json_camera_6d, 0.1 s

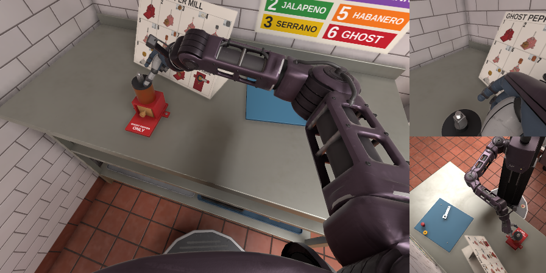R -163 -180 536, -69 48 54, -14 -82 55, 48, tips 13 -2 105, 13 80 106, 6 36 57, -9 35 50, -19 34 45. Base. Head -2 57. Camera 514, 0 -54 -84
{"arm": {"position": [-0.163, -0.180, 0.536], "rotation": [-0.707, -0.306, -0.637, -0.137, -0.825, 0.549], "gripper": 0.048, "thumb": [0.013, -0.002, 0.105], "index": [0.013, 0.080, 0.106], "middle": [0.006, 0.036, 0.057], "ring": [-0.009, 0.035, 0.050], "little": [-0.019, 0.034, 0.045]}, "base": [0.000, 0.000, 0.000], "head": [-0.036, 0.995]}

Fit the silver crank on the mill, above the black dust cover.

{"arm": {"position": [-0.123, -0.193, 0.514], "rotation": [-0.736, -0.382, -0.559, -0.005, -0.823, 0.568], "gripper": 0.047, "thumb": [0.013, -0.001, 0.105], "index": [0.013, 0.081, 0.106], "middle": [0.006, 0.036, 0.062], "ring": [-0.009, 0.034, 0.053], "little": [-0.018, 0.033, 0.047]}, "base": [0.000, 0.000, 0.000], "head": [-0.037, 0.994]}
